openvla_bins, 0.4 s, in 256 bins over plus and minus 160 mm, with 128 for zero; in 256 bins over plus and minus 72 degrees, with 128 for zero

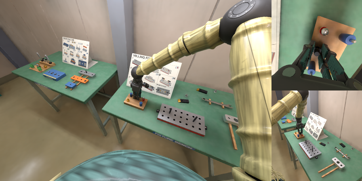R 11 49 818, 0 72 70, -41 64 -66, 21. Base. Camera 1503, 0 -71 -70

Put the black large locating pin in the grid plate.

128 126 126 128 128 128 29 128 128 128
